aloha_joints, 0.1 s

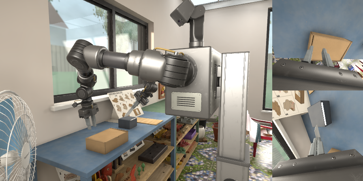R joints 99 47 -113 125 -59 -45 69, 569 -282 190, 69 2 -73, -73 0 -69, 0. L joints 104 14 -127 80 -47 23 -19, 604 125 142, 0 -21 -98, 0 -98 21, 30. Torso joints 767. Base. Camera -152 871 447, 52 -85 -10, -86 -52 -1
[1.810, 0.249, -2.220, 1.403, -0.813, 0.402, -0.331, 0.27, 1.731, 0.813, -1.966, 2.180, -1.026, -0.788, 1.212, 0.00, 0.767, 0.000, 0.000, 0.000]

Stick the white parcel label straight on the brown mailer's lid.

[1.813, 0.251, -2.219, 1.407, -0.815, 0.401, -0.329, 0.27, 1.808, 0.541, -2.003, 2.155, -1.204, -0.683, 1.568, 0.00, 0.766, 0.000, 0.000, 0.000]
